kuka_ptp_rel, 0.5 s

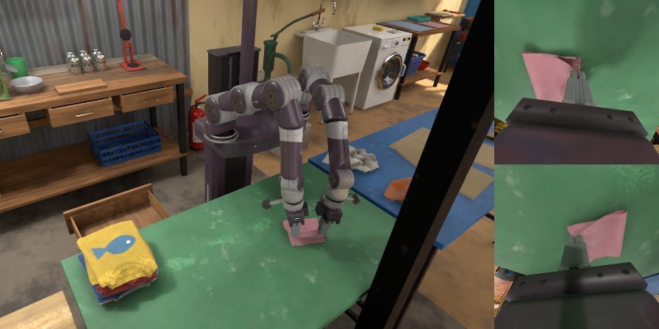R joints -4 58 -6 117 -118 -11 63, 445 -127 857, 8 18 -98, -86 50 2, 2. L joints -26 56 23 62 8 40 -101, 491 -39 854, -5 -7 -100, 86 -51 -1, 2. Torso joints 760. Base. Camera 1043 -834 1709, -66 52 -55, 59 81 6

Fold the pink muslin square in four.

R: PTP_REL {A1 -0.95, A2 -1.74, A3 -0.76, A4 2.10, A5 -3.33, A6 -0.24, A7 3.84}
R: GRIP(0.0)
L: PTP_REL {A1 -0.08, A2 -4.18, A3 1.69, A4 3.89, A5 -0.54, A6 -1.75, A7 0.88}
L: GRIP(0.0)
